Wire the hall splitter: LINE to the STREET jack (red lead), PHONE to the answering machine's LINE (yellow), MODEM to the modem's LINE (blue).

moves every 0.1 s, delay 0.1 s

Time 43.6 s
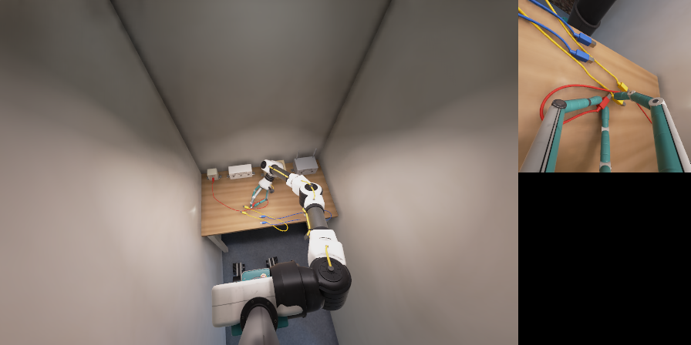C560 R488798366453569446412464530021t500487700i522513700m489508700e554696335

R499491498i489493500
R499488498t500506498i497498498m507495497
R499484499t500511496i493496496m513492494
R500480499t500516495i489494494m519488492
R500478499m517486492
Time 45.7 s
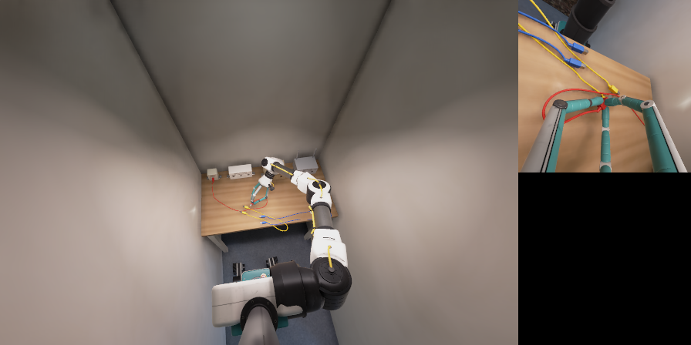C560 R487790366453569446412464530006t500490700i505503695m490508699e561691336

hold
Ri496499499m512482493
R499499499m513482493
Rt500514495
Ri496498498m514482492
hold
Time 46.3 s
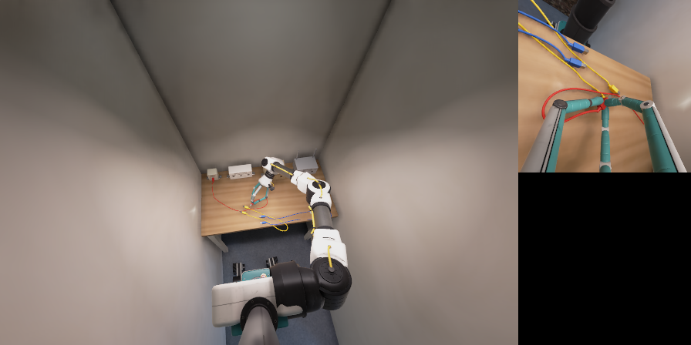C560 R487790366453569446412464530006t500490699i504504695m490508700e561692336

R500498498499504499500
R500496498497511498500e515496499
R501495498495518496500i497499499m513481492e525495497
R502494498493522496500e529494495
R501494498492524496500
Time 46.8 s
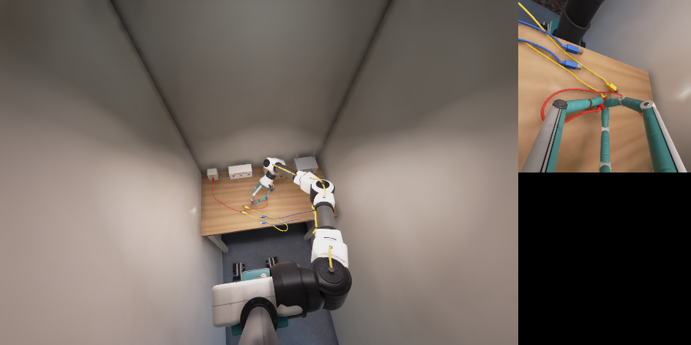C560 R487789366448569449415467542006t500490699i504503695m489507699e565690336

R500494499492525497500
R499494499491525497500
R499494499491525497500i498499500
R498495500491525497500
R498495501491525497500e523494493
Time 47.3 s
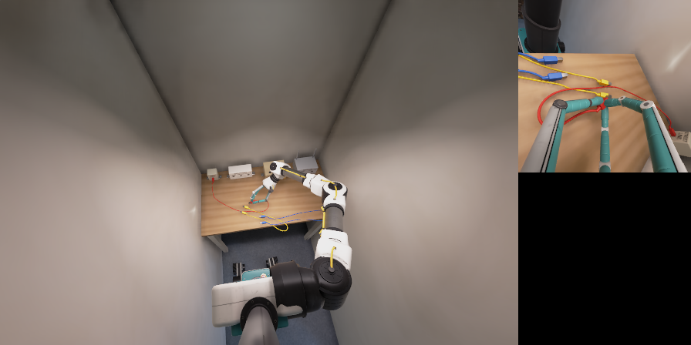C560 R487787367436567461433478571006t500490700i504503695m489507700e577689333

R497496502491524498500
R496495503491524498500
R495496504491524498500
R494496504491524498500
R493497505491524498500
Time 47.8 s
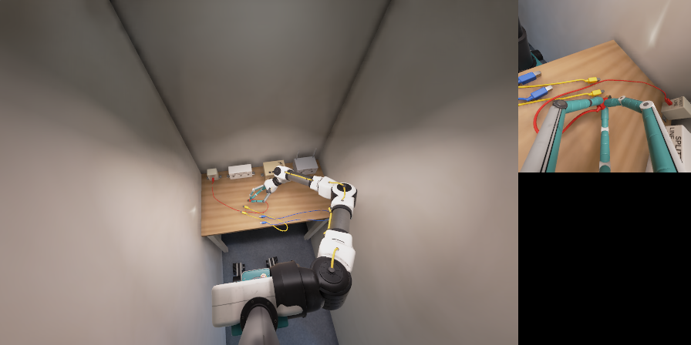C560 R485786370428565475459490591006t500490700i503503695m489507700e585686330

R492497506490524498500e508490500
R490498507489524498500i499499499m514482492e504490502
R489498509489524499500
R487499511489524499500
R485498512489523499500
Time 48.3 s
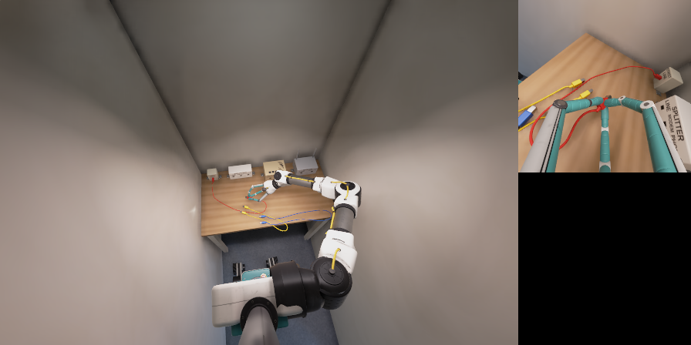C560 R481785374424564490491504599006t500490699i504504695m489507700e588682330

R483498513488523499500
R481499514487523500500
R480499516487523501500
R479500517487522502500t499514495i500499500m515482492
R478500518487522503500
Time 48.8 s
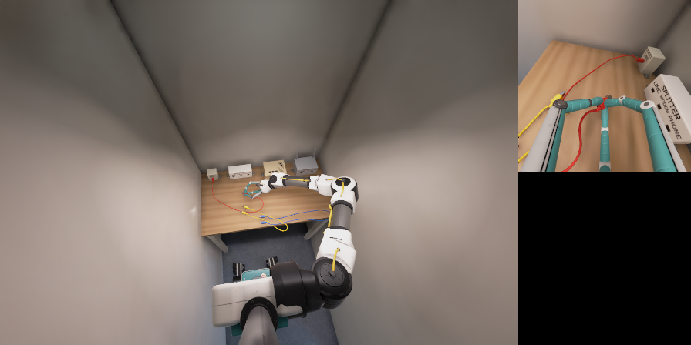C560 R474785381423564503522521595006t500490699i504504695m489507700e584679333

R477501517487522504500
R477500517488522505500
R477500516489522506500
R479500515489522508500
R481501514490522509500
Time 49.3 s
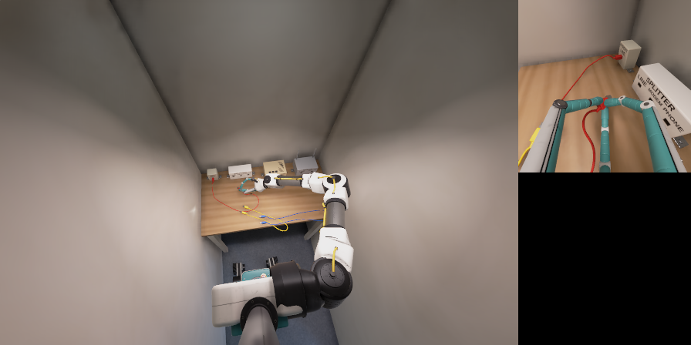C560 R467786388422561514544537582006t500490699i504503695m489507700e577679337

R483502512490522511500
R484502510491522512500
R486502509492522512500
R488502509493522513500
R489503508493521513500
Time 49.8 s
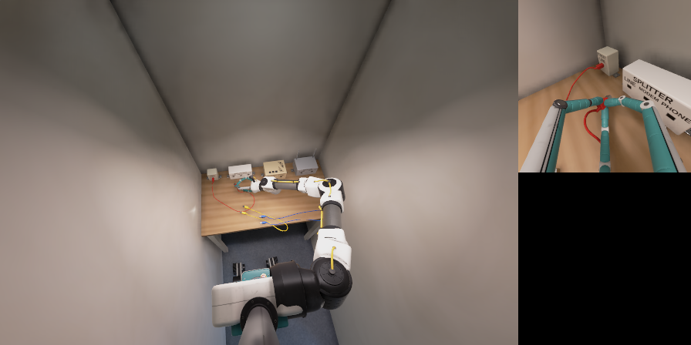C560 R460786395420552531559556558006t500490699i504503695m489507700e574686336

R490504507493521514500e503538480
R491503506494521515500t500516494i495496498m519488492e501540478
R491503505494521515500e501542474
R492503505494521516500e499544471
R494504505494520516500e497545468
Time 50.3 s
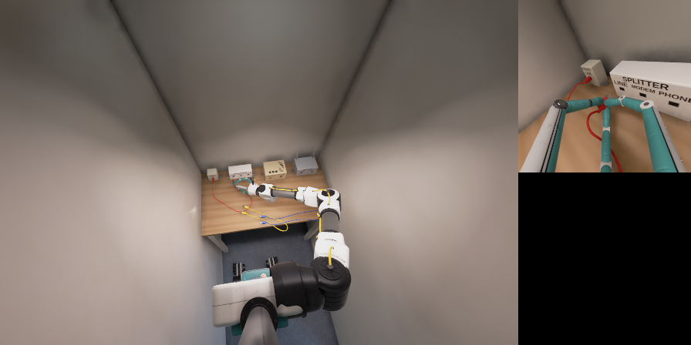C560 R456787399423540549560572535005t500491699i505503695m491510699e574699329

R495505504494520516500t500511497i500499500m512488495e495546466
R495504504494520516500
R495504504494520516500i499499500
R496505504494520517500i498498500e484545460
R497504503496516514500e484538464
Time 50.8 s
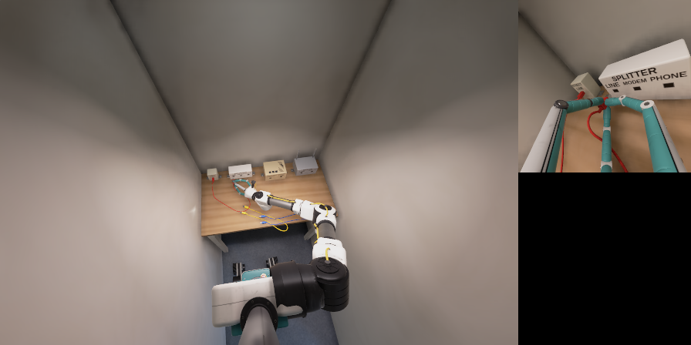C560 R454789403431530566549586513006t500491700i506504696m492511700e571715317

R499503501497511509500e489526474
Ri499499500m511488495
Rt500510496i500499500m510488495
Rt500510497m510489496
Rt500509497m509489496
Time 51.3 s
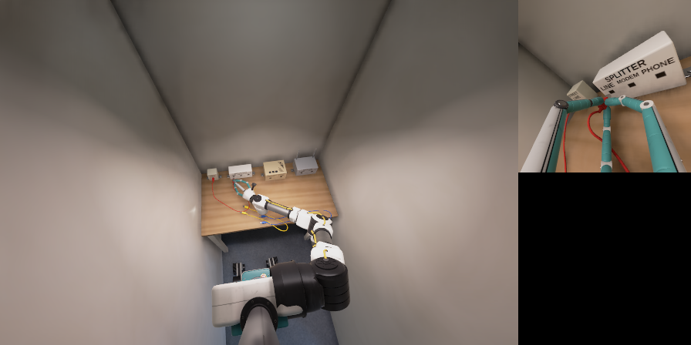C560 R455790404437525573541591504006t500491700i506504696m492511700e567725309

hold
Ri501500500
hold
Rm508489496
hold
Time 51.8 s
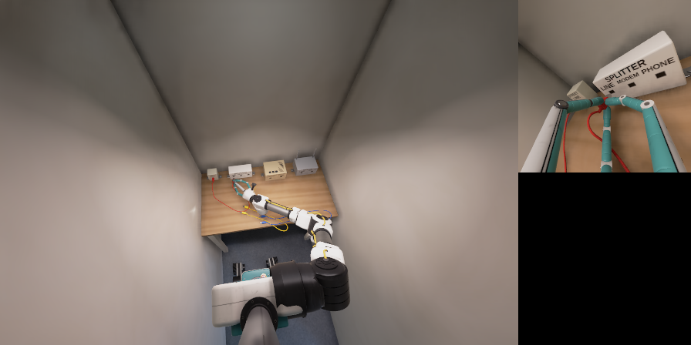C560 R455790404437525573541591504007t500491700i507504696m492511700e567725308

Ri500499500m509489496
hold
Rt500510497i499499500m510488495
hold
R500498502498501503500i498499500
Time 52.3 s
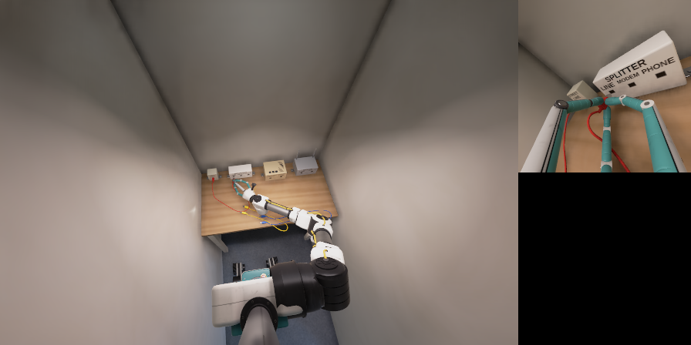C560 R455790404437525573541591504007t500492700i507504696m492511700e567725308

R502497506494502508500
R502498509492503510500
R500500508493502508500
R497501506t500509497i501500500m509489496
R495502505m508489496
